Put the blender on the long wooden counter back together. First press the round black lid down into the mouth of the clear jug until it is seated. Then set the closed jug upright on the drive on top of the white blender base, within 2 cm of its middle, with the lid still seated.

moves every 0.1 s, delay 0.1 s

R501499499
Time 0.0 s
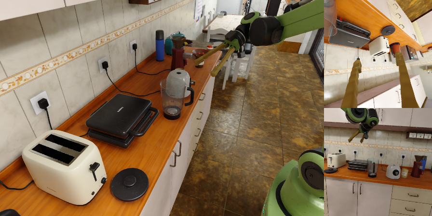C535 R542588445425556464545503411096e626495342

R500500498501499500500
R496501495503497499497
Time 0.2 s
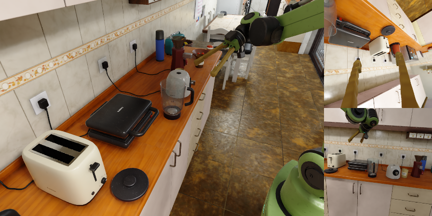C535 R542588445425556464545503411096e626495342

R491503490506494498500
R486505485509491497497
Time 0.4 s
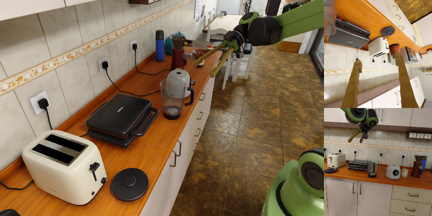C535 R540588444427558463548505412093e627495342

R483507482511490496500
R482508481512489496500
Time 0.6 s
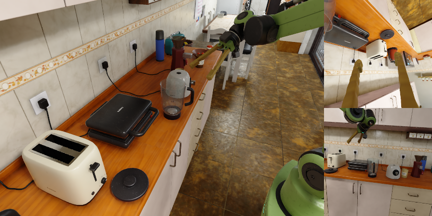C535 R536590440431562463554510417090e627495340

R482509481513488497500
R482510481513488497496
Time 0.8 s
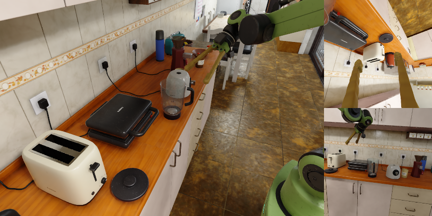C535 R532592436437568463562516423090e628495338

R482510481512488497500
R482510481512487497497
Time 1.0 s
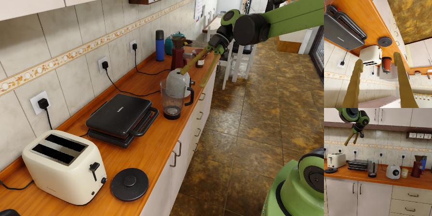C535 R528594432442573464569521431086e629495337

R483511482512487498500
R483512481512487498500
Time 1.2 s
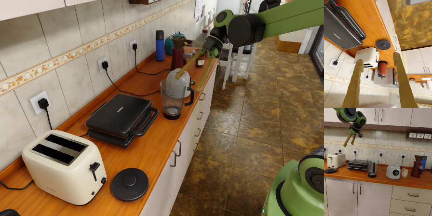C535 R523597428447577465576525440083e630495337

R484513482512487499500
R484514482512487499496
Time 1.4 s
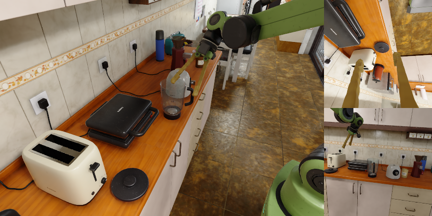C535 R519600424452581467582529450083e631495336

R484514482512487499500
R484514482512487499500
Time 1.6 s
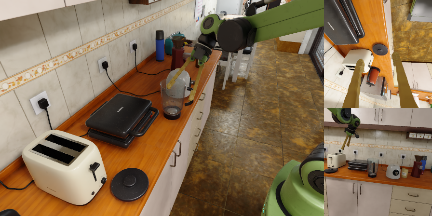C535 R516603421456585470587532461079e631495337

R484515482511487499500
R484516483511487499500
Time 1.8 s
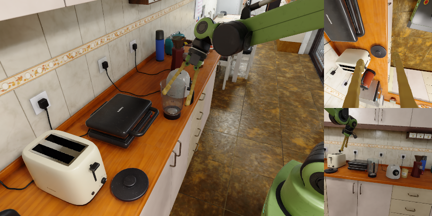C535 R512607417459588474590534473079e632495337

R485517483511486500500
R485517483511486500497
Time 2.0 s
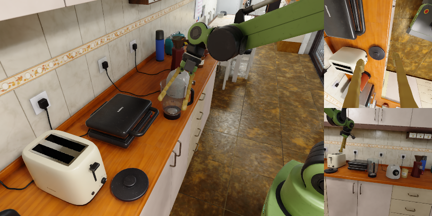C535 R508611413463590477593535485079e631495338

R485517483511486500500
R484517482511486500500
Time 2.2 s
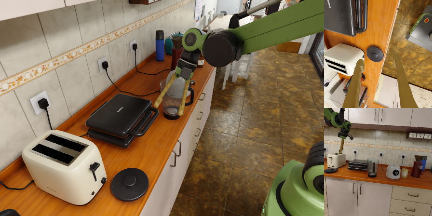C535 R505615410465592481594535498079e630495340

R485518482511486500500
R485519483511486501500
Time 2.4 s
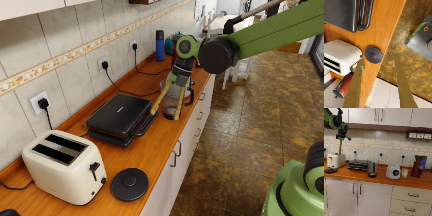C535 R501619406467593485593534511076e629495341

R485520483511486501500
R485520483511486500500
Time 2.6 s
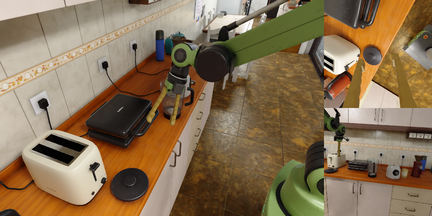C535 R497625402468594491591533527076e626495343

R485520482510486500500
R485520482510486501500
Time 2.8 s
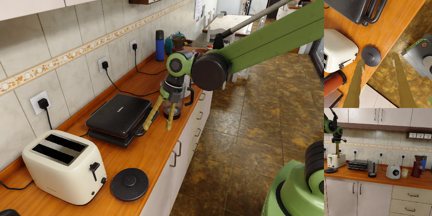C535 R494628399469595495588531536076e625495344

R486521483510485501500
R486521483510485501500
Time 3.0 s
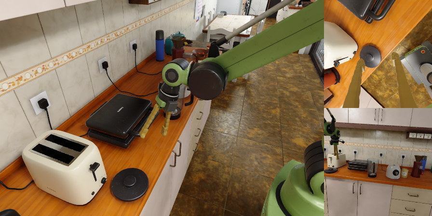C535 R490633395469595499584528547076e621495345

R485522483510486501500
R485523482510486501500
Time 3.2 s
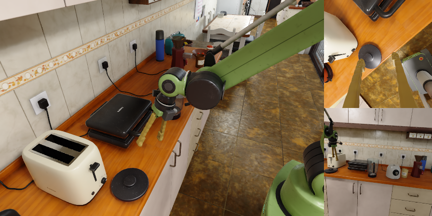C535 R487638392469595503578524558076e617495347

R486523482510486501500
R486523483510486501500
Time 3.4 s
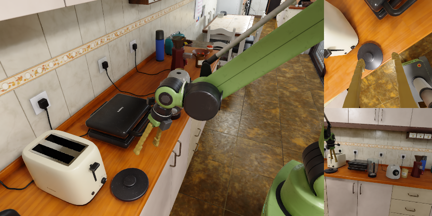C535 R484643388467594507571520568076e612496348

R486524482510485501500
R485524482510485502500
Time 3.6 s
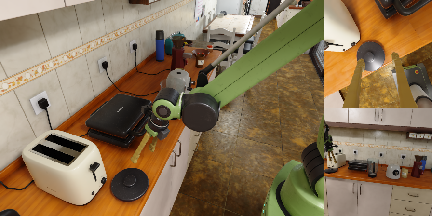C535 R481649384466593510563514576076e606496349

R486524482510486502500
R488523483509487501500
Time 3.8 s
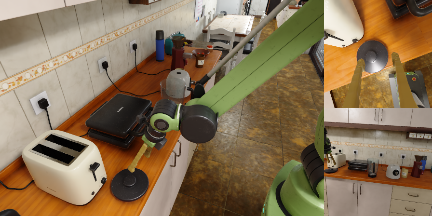C535 R477655381463592514554509584076e599498349

R490519486508489500500
R492513490505492501500
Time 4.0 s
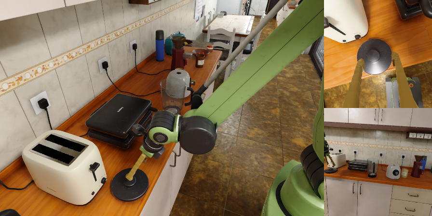C535 R474660377461591517546503589076e592499349

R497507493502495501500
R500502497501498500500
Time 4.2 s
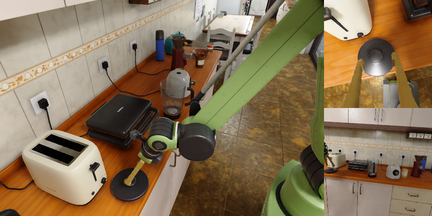C535 R473663375459590518541500591076e587501349

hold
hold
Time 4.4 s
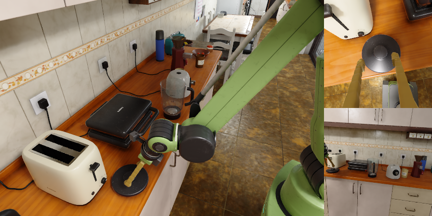C535 R473663375459590518540500591076e587501349

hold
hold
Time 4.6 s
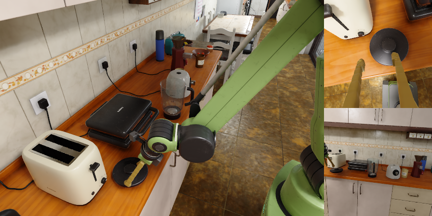C535 R473663375460590518541500591076e587501349

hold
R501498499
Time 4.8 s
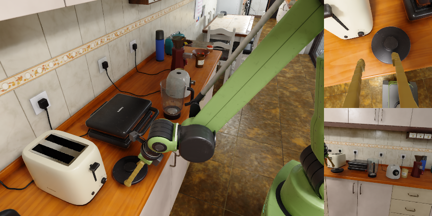C535 R473663375460590518541500591076e587501349

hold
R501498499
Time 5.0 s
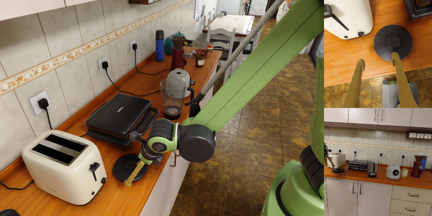C535 R473663375460590518541500591076e587501349

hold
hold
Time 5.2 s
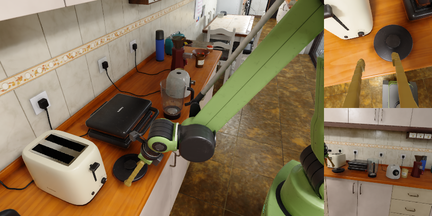C535 R473662375460590518541500591076e587501349

R499500506
R497502514
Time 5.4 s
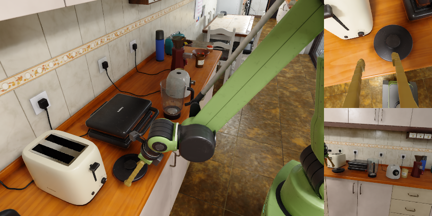C535 R473663376460590518541500591076e587501349

R494504524
R491505531
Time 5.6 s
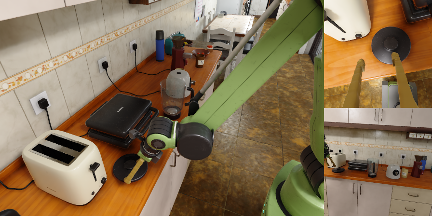C535 R472663379460590518541500591076e586502350

R490507535
R490509534
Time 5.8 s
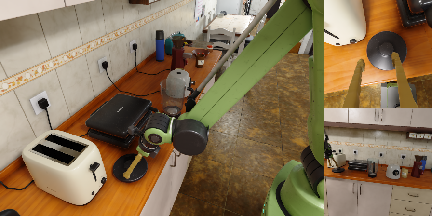C535 R470665387460590517540500591076e583503352

R491512524
R492515513
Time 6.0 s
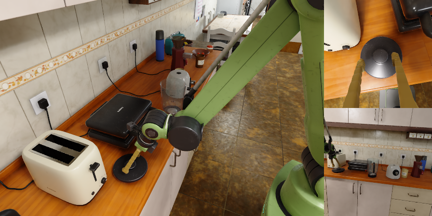C535 R467667394460590517540501591076e579505356

R493515505
R495512502
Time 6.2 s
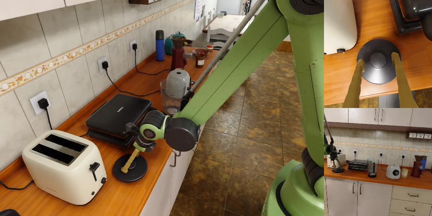C535 R465672396460590518541500591076e573508359

R497507500
hold
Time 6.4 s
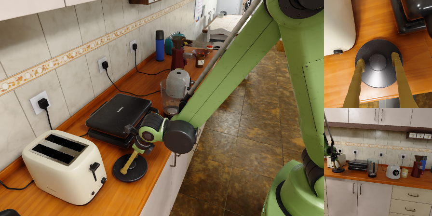C535 R465674397460590518541500591076e571509359

hold
R501498499500500500460
R501498499500500500460
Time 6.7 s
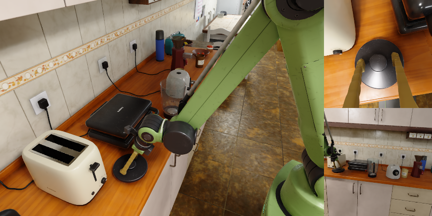C535 R464674396460590518541500591076e570509360

R501499499500500500460
R500499499500500500460
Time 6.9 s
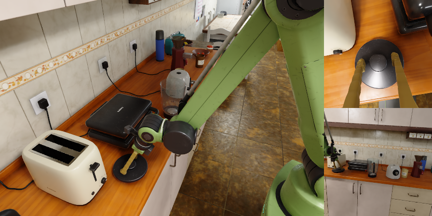C535 R464674396460590518541500591072e570509359

R500499499500500500465
hold
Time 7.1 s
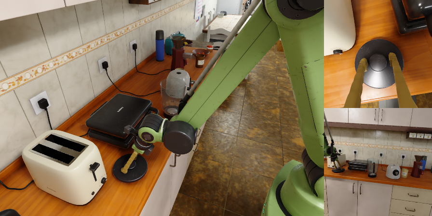C535 R465674396460590518541500591058e571509359

hold
hold
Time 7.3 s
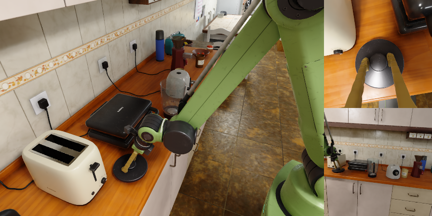C535 R464674396460590518541500591051e571509359

hold
hold
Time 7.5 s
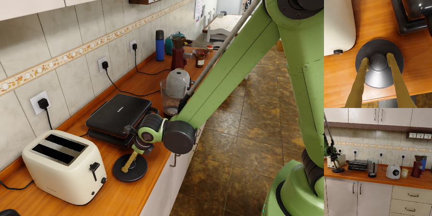C535 R464674396460590518541500591050e571509359

R502492499
R504481499500501500500
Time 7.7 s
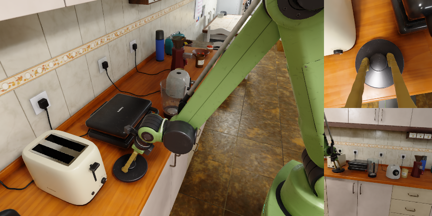C535 R464673396460590518541500591050e572508359

R510467496500503500500
R515457495500504501500
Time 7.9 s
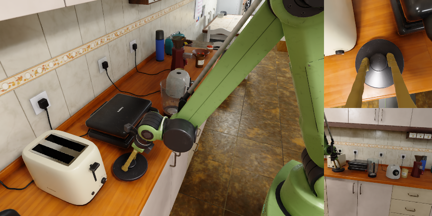C535 R465670396460590518541500591050e574507358

R518452502500505501500
R517450512500507501500
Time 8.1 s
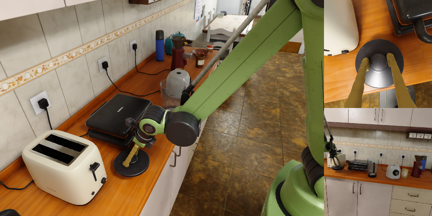C535 R468661395461590519544500590050e584503355

R514451520501507501500
R513452525501507500500
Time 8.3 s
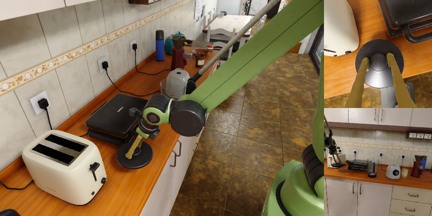C535 R471651398462590520548501588050e595499353

R514454530501508500500
R514456533501509501500
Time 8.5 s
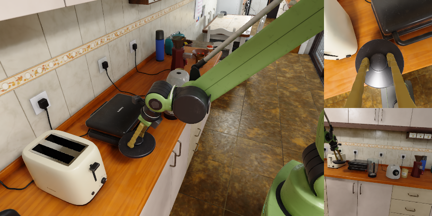C535 R474641403463590522552500585050e604497351

R516462536501509501500
R519468541501508500500
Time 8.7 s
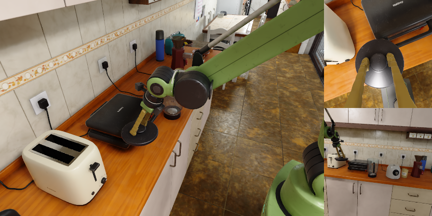C535 R477632410464590524558501582050e612496349

R520475545501508500500
R521479547501509500500
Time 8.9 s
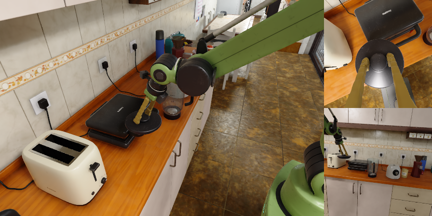C535 R481625418466590526562501578050e616495348

R522483549501509500500
R522487550501509500500
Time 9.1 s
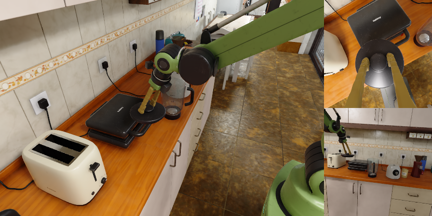C535 R485620428467590528567501574050e618495347

R522491550502508500500
R522493550502508500500
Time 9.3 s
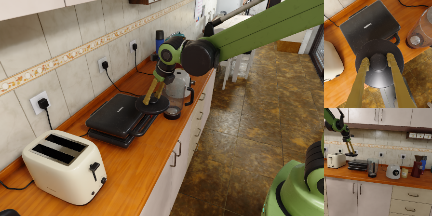C535 R490618439469590530571501570050e619495348

R521495549501508500500
R520496545501507500500
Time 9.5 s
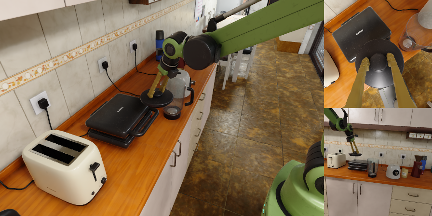C535 R494616450471590532575501566050e618495350

R516498535501505500500
R511499523501504499500
